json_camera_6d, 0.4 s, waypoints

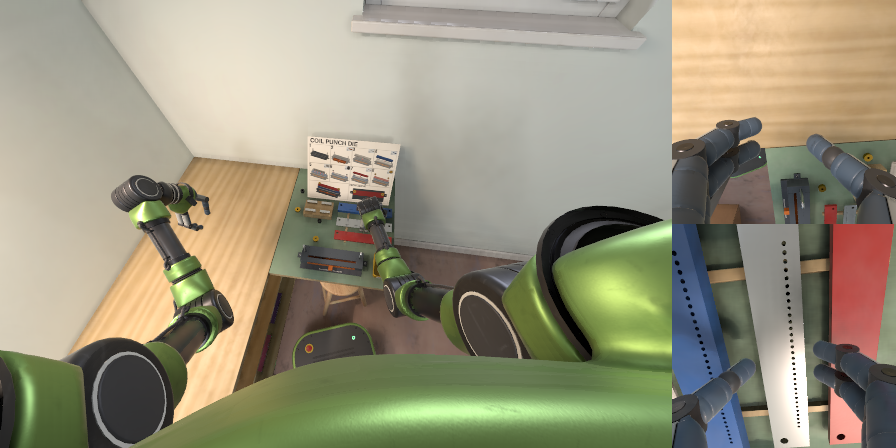R 134 -7 1056, 0 50 87, -14 86 -49, 52, tips 0 -35 145, 12 34 147, -12 34 147. L -466 -20 777, 0 50 87, 31 -82 47, 40, tips 0 29 145, 12 -28 147, -12 -29 146. Base. Head -12 60. Camera 951, 0 -50 -87
{"right": {"position": [0.134, -0.007, 1.056], "rotation": [0.990, 0.125, -0.071, -0.144, 0.858, -0.493], "gripper": 0.052, "thumb": [0.000, -0.035, 0.145], "index": [0.012, 0.034, 0.147], "middle": [-0.012, 0.034, 0.147]}, "left": {"position": [-0.466, -0.020, 0.777], "rotation": [-0.951, -0.268, 0.151, 0.308, -0.825, 0.474], "gripper": 0.040, "thumb": [0.000, 0.029, 0.145], "index": [0.012, -0.028, 0.147], "middle": [-0.012, -0.029, 0.146]}, "base": [0.000, 0.000, 0.000], "head": [-0.211, 1.048]}

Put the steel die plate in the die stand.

{"right": {"position": [0.134, 0.003, 1.073], "rotation": [0.990, 0.125, -0.071, -0.144, 0.858, -0.492], "gripper": 0.052, "thumb": [0.000, -0.035, 0.145], "index": [0.012, 0.034, 0.147], "middle": [-0.012, 0.034, 0.147]}, "left": {"position": [-0.466, -0.020, 0.777], "rotation": [-0.951, -0.268, 0.151, 0.308, -0.825, 0.474], "gripper": 0.040, "thumb": [0.000, 0.029, 0.145], "index": [0.012, -0.028, 0.147], "middle": [-0.012, -0.028, 0.146]}, "base": [0.000, 0.000, 0.000], "head": [-0.210, 1.048]}
